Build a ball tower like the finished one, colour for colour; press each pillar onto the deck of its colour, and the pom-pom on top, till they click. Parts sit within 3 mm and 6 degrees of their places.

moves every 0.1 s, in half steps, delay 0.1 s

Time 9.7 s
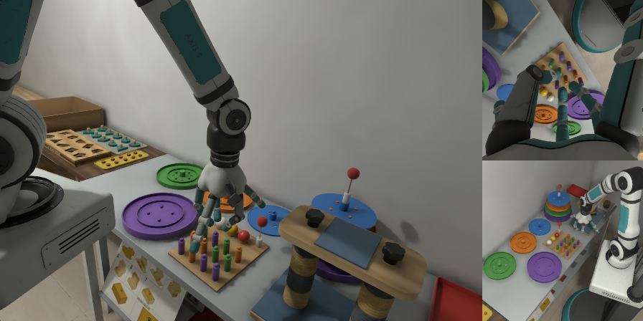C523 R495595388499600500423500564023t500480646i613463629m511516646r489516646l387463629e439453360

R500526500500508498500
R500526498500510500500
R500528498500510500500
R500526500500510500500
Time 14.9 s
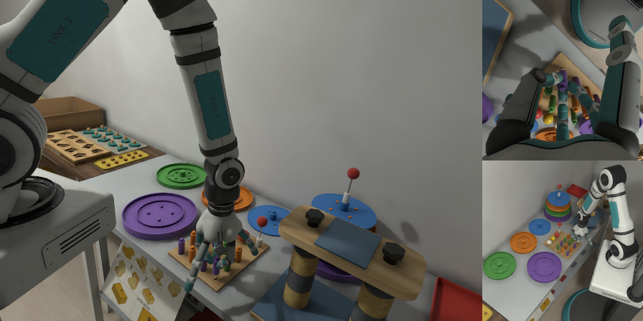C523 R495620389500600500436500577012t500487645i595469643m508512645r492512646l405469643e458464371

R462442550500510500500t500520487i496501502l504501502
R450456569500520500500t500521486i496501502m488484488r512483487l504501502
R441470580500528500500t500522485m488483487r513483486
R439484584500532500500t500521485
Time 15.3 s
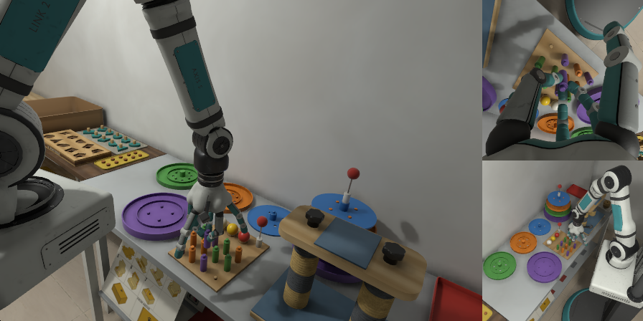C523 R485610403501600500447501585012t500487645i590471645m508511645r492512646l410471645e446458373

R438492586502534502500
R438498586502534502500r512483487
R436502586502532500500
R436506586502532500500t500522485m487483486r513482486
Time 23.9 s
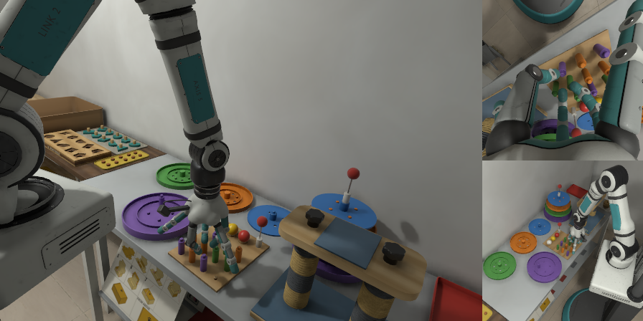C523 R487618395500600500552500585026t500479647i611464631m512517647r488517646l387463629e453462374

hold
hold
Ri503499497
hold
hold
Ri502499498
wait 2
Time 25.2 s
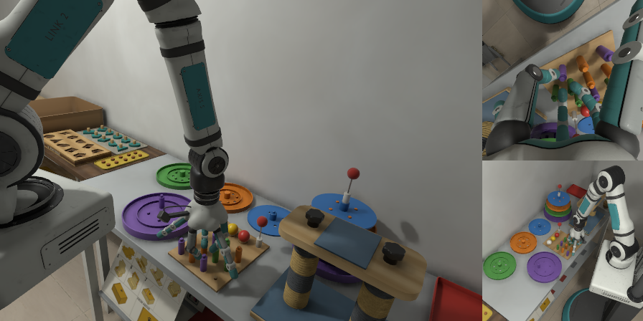C523 R487624395500600500552500585026t500479647i613463629m512517647r488517646l387463629e459466377

R500520498t500505500m497495500r502496500
R498510498t500505500
R498504498t500505500m497496500r503496500
Rt500501499m499499499r501500500
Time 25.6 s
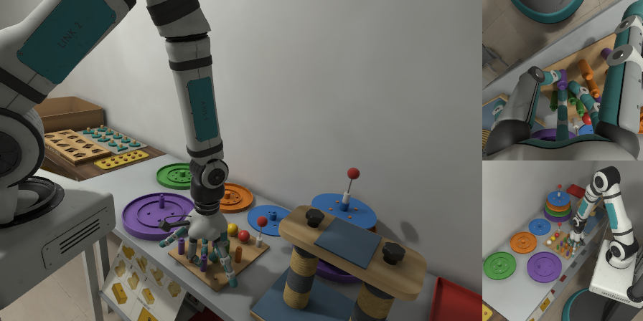C523 R487628395500600500552500585018t500484647i609465633m510513647r489514646l387463629e461468379

Rt500510494i503499498m494492494r506493495l503501503
Rt500517489i499500501m490487490r509488491l506502505
Rt500513493i495502504m492490493r507491494l506502505
Rt500516490i494502505m491486491r509488492l506502505
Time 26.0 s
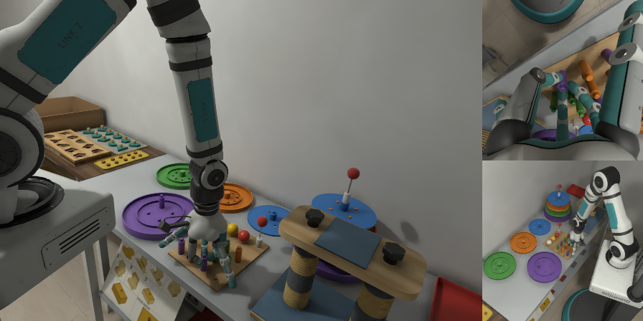C523 R487628395500600500552500585013t500486645i609464633m508512646r491512645l391465632e461468379

Rt500517489i494502505m490486490r509487491l506502505
Ri494502505l506502505
R500496500t500516490m491487491r509488492l506502504
R500488500i498501502l506502504
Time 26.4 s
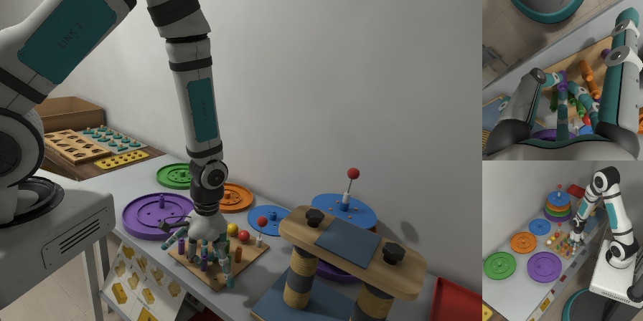C523 R487628395500600500552500585012t500487645i601467639m508512646r491512645l398467638e461468379

R500478498l506502504
R498458500l507502504
R491440505
R476434522
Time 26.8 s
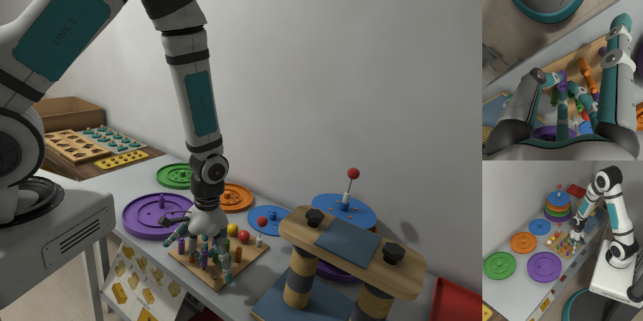C523 R487623396500600500552500585012t500487645i599468641m508511646r491512645l404469642e457465376

R458438540500502500500m490486490r509488491l503501501
R441454558
R432470569500502502500t500519488m489485489r510486490l503501501
R428486575500502502500t500521486m488483487r512485488
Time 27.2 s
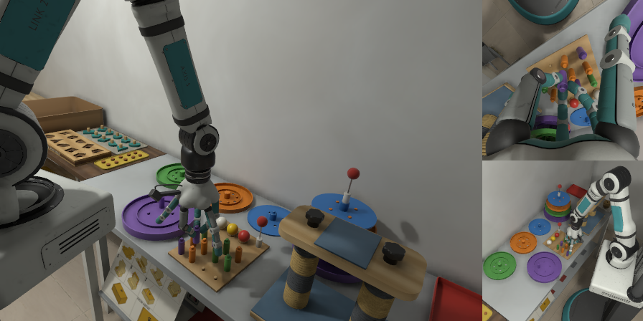C523 R477610406501600500553499585012t500486645i598468641m508511646r491512645l410470644e441457375

R427494577500504502500t500522485m488482486r512484487
R425502576
R425506576502502500500
R426512574502502500500
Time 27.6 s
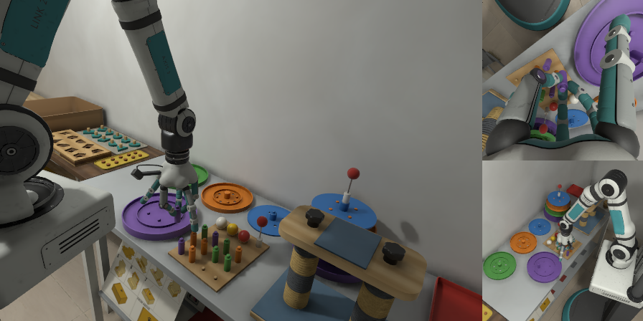C523 R461609423500600499555500584012t500487645i598468641m508511646r491512645l411471645e434458383

R428518575502502502500
R428524575502504502500
R430528573
R439534562
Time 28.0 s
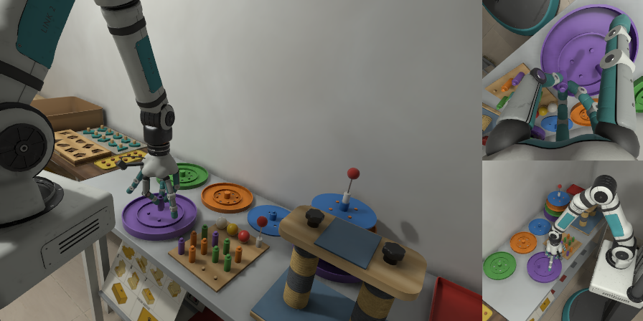C523 R445613439501600500557500582012t500487645i598468641m508511646r491512645l411471645e428462394

R452538549
R471534531
R486524515
R496512502t500519487i501499499m489484488r511485489
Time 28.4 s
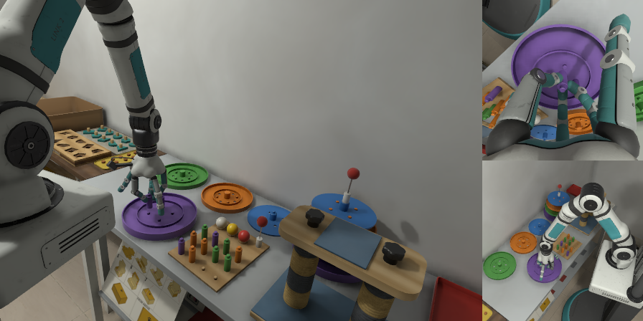C523 R436620449501600500557500582012t500487645i598468641m508511646r491512645l411471645e426467402

Rt500515491m491487491r508489492l501501501
hold
hold
hold
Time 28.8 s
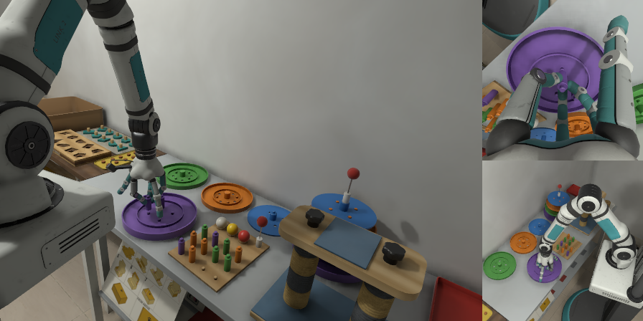C523 R436622449500600500557500582012t500486645i596468642m508511646r491512645l411471646e426469403

hold
hold
R502498498
Rt500515491m492488492l499499499
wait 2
R502508496
R500516496
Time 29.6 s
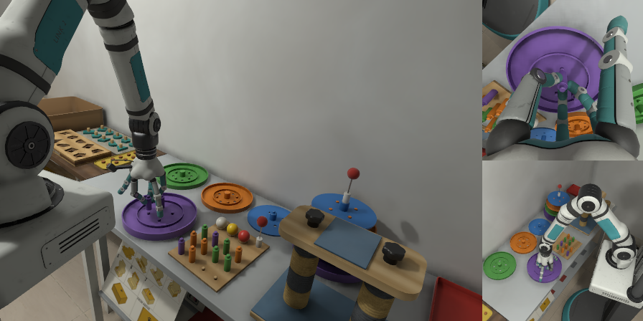C523 R436622449500600500557500582012t500486645i596468642m508511646r491512645l411471645e426469404

R500518498
R500516498
R500518496
R502522498r508490493
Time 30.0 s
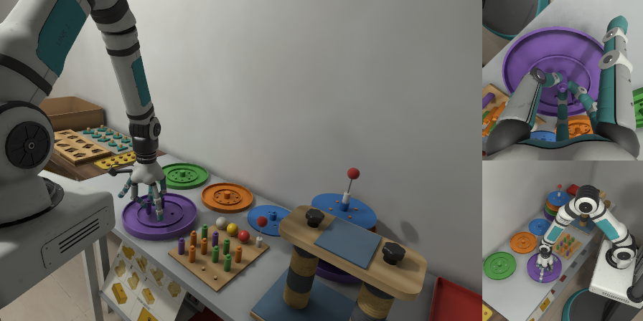C523 R436626449500600500557500582012t500486645i596468642m509511646r491512645l411471645e427472407

R502524498t500516490m491487491r508489492
R502530498t500519487m489485489r510486490
R502528498t500523484m487483487r512484488
Rt500526481m485480484r514482486
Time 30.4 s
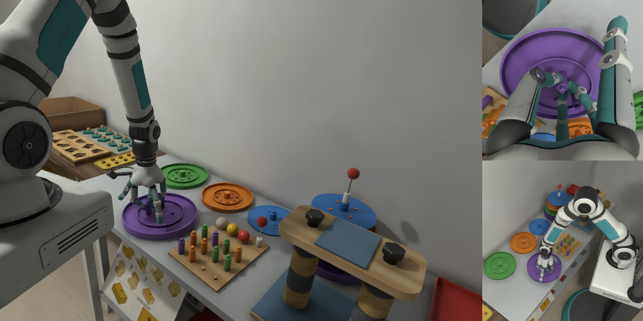C523 R436628449500600501557499582011t500486644i596468642m508510644r492511644l411471645e427472408

R502518498t500527481
R502508498
R502500498
R502492498
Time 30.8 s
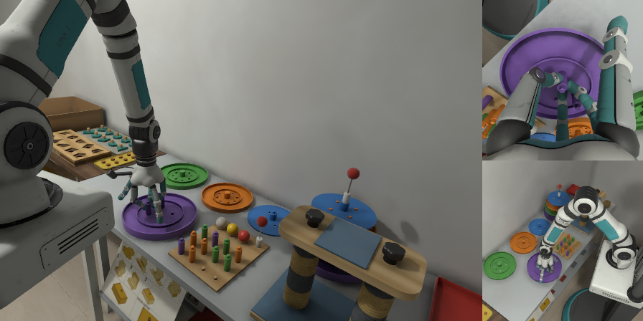C523 R436627449500600500557500582011t500486645i596468642m508510645r492511644l411471645e427472407

R502492498t500527480m485480483r514481484
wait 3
Rt500526481r514481485
hold
hold
R502496498t500514492i502500499m492489493r507490493
R502498498t500501500i501500500m499500500r500500499
Rt500499500m500501500r500501500
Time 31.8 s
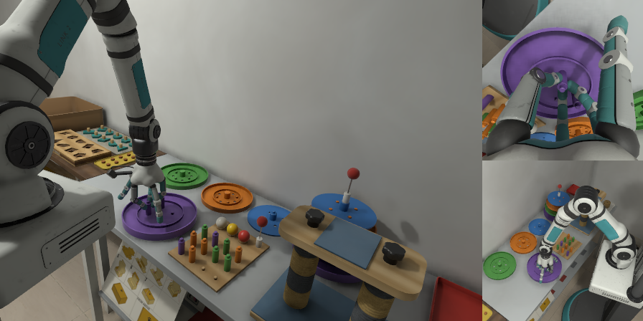C523 R436627449500600500557500582012t500486646i597468642m509511646r492511645l411471645e427472407

hold
Rt500500499i499500500m500501500r500501500
Rt500500499i500499500m501501500r499501500l498500499
R500490498t500498499i502499499m502504500r498503500l497499499
R502480496t500498499m502503499r498502500
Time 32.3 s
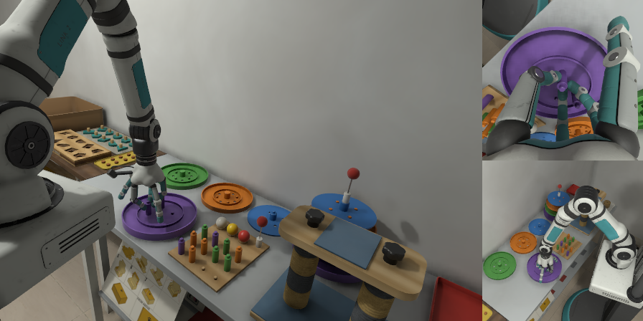C523 R436627449500600500557500582017t500483646i597468642m510513646r490513645l410471644e427471406

R507462491t500498499m501502500r499501500
R514446483t500499500i502500499m501501500l497499498
R530442465t500499501i507498495m501502501r499501501l489496493
R546448443t500499502i506499496r499502501l487496492
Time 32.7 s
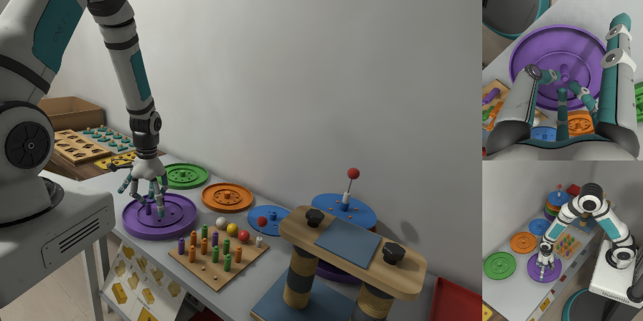C523 R438618447500600501557499582022t500481645i599467640m511515646r489515645l406469643e427464397

R560462430t500499501i510497492l487496491
R567474423t500499501r499502501l490497492
R569486421t500499500i507498494l493498494
R567496421
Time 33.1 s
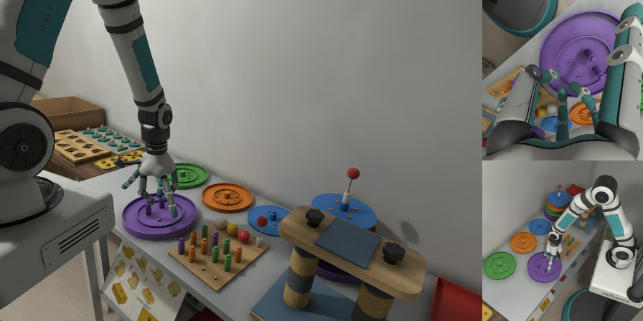C523 R451610432500600501557499582025t500479647i609465633m512516646r488517646l391465632e432458385

R567506421i503499497m501501500l497499498
R567514423
R558522432
R546530445i502499498
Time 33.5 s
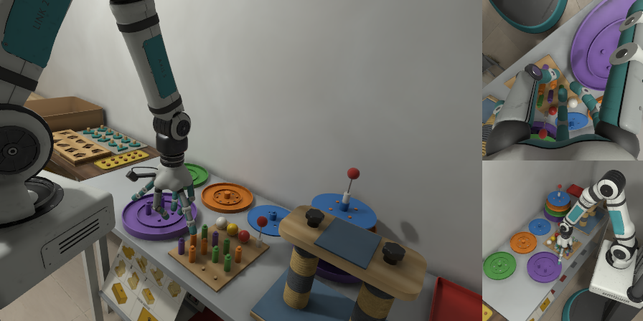C523 R465612415499600501557500582027t500479646i611464631m513517646r488517647l387463629e439458380

R528530467i503499497
R514524485
R504514496i501500499
R500504498i501500499
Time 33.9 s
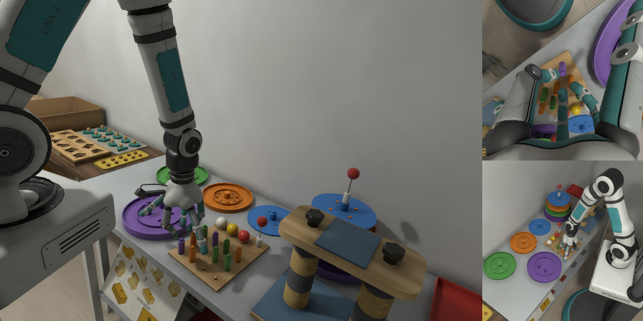C523 R470618409500600500557500582027t500479646i612464630m513517646r488517647l387463629e445461382

hold
Ri502499498
hold
hold
R500520498
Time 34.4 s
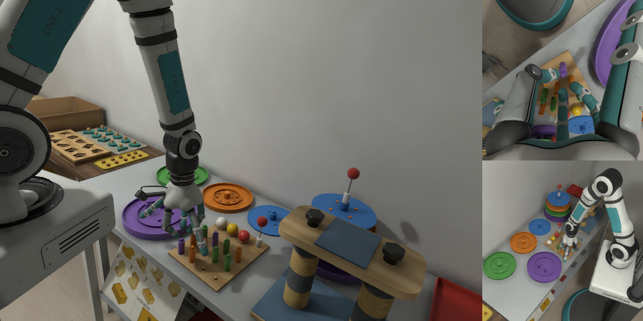C523 R470618409500600500557500582027t500479646i612463630m513517646r488517647l387463629e445461382

R498542498
R500544500
R500532500t500501500m499499500r501498500
R500518498t500505500m497497500r503496500
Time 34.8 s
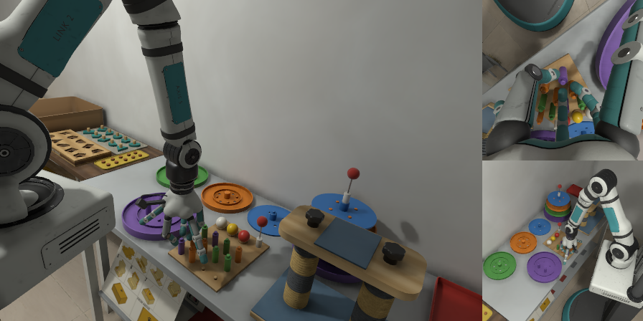C523 R470626409500600500557500582027t500479646i613463629m513517646r488517647l387463629e450466388

R500510498r503496500
Rt500505500m497496500r503496500
Rt500503500m497496500r502497500
Rt500506497i499500501m497495498r504495497l501500501
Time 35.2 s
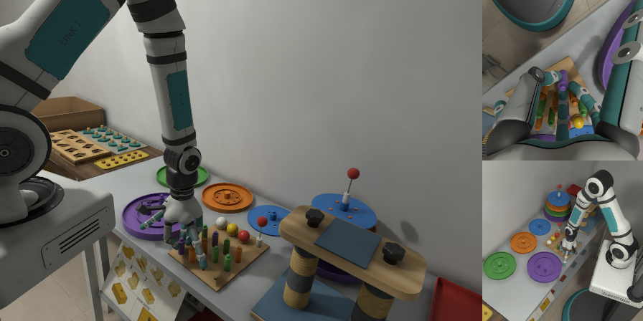C523 R470628409500600500557500582018t500484646i613463629m510515646r490513647l387463629e451468389

Rt500515490i497501503m492489492r509488491l504501503
Rt500520487i493502506m490486489r511484488l506502505
Rt500517489i492503507m491488490r510486490l506502505
Rt500517489m491487491r510486490l506502505
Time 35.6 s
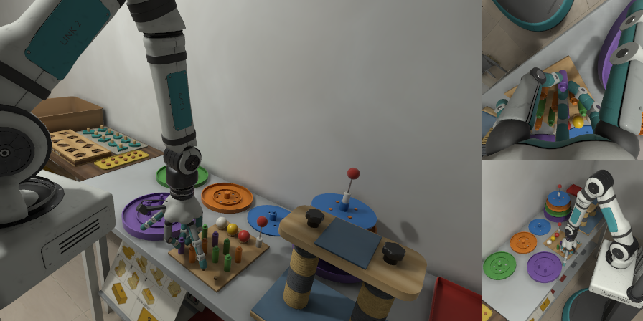C523 R470628409500600500557500582012t500486645i610464632m508512646r492511646l391465633e451468389

Rt500518488i494502505m491487490r511485489l506502505
Rt500520487i494502504m490486489r511484488l506502504
R500490498m490485489l506502504
R498478500t500521486i497501502m489485488r512483487l506502504
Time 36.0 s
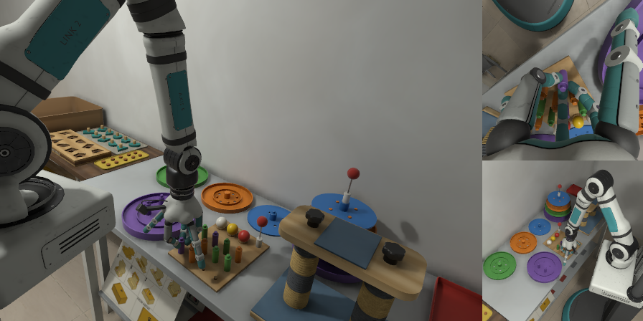C523 R470628409500600500557500582012t500486645i600467639m508512645r492511646l399467639e451467388

R495458508i495501503l507502504
R492444521500502500500i495502503
R481446548i497501502l504502502
R472456575498502500500i497501501l504502502
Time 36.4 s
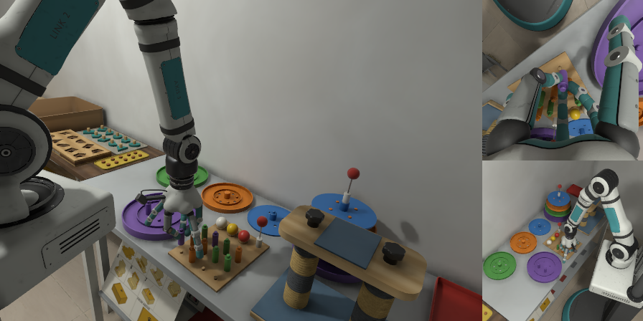C523 R469619413500600500558500582012t500487645i595469642m508512645r492511646l406469643e443461384

R466470593500504500500
R463484597500504502500
R463500597500504502500t500520486i496501502l502500501
R465512597502504500500
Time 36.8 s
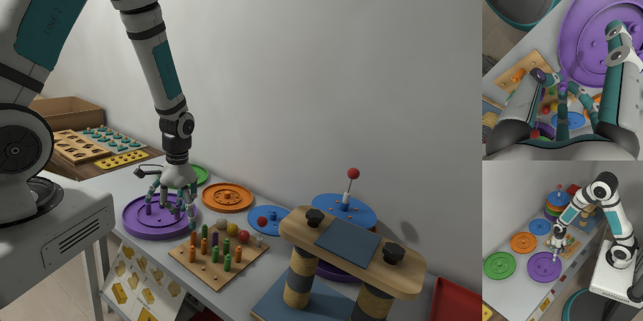C523 R461613433500600499560501580012t500487645i593470643m508512645r492511646l409471645e437463391

R469524583502504500500
R475532566
R486532539
R494524515t500521486m489484488r513483486
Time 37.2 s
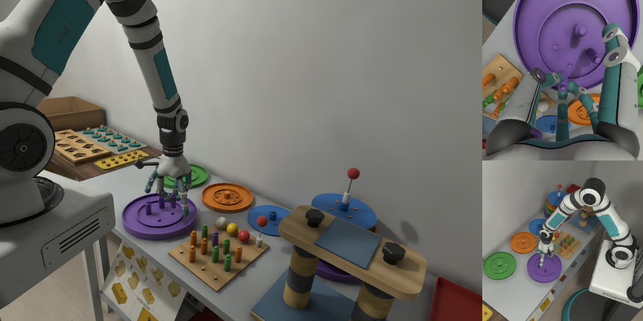C523 R455619450500600499562500579012t500487645i589471645m508512645r492511646l411471645e435470402

R500512502
hold
hold
hold
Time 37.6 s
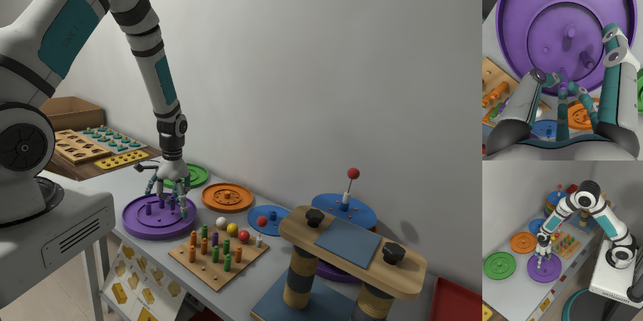C523 R455622451500600500561500579012t500487645i589471645m508512645r492511646l411471645e436471404

hold
R500508496
R500518496
R500520496
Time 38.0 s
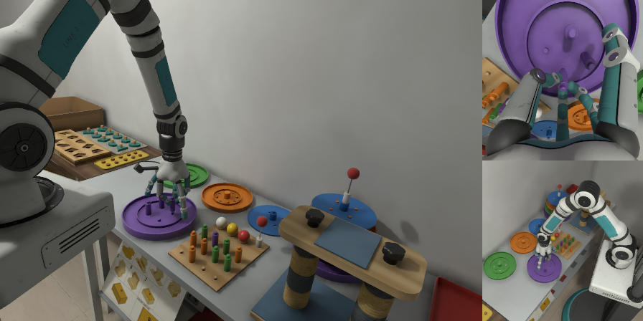C523 R455624451500600500561500579012t500487645i589471645m508512645r492511646l411471645e436472405

R502516496
R500518496
R500520498
R500526496
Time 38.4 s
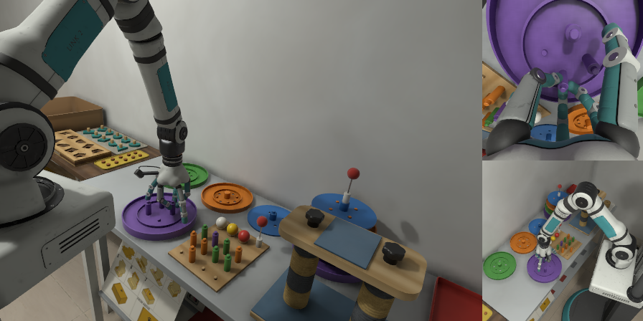C523 R455627451500600500561500579011t500487645i589471645m508512645r492511645l411471645e437474407

R500530496t500522484m488484487r512482486
R500530496t500524483m487483486r513481485
R500528496t500525481m486481485r514480484
R500520496t500526481
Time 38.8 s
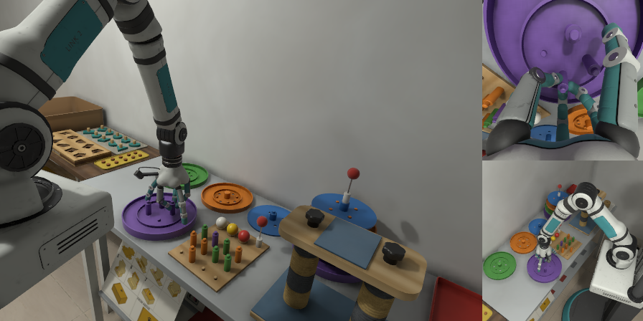C523 R455628451501600501561499579011t500487644i589471645m508511644r492511644l411471645e437475407

R500510496
R500500496
R500494496
R500494496
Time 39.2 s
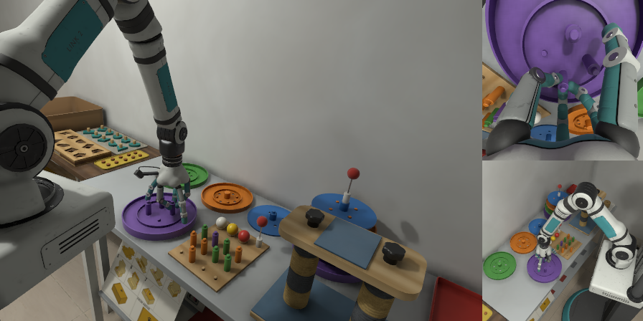C523 R455627451500600500561500579012t500487644i589471645m509512645r492511645l411471645e437474406

hold
hold
Rm486480484r515479483
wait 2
Rt500514492m492489493r508489492
R500498498t500501500m499500500r500499500
R500500498t500499500m500501500r500501500
hold
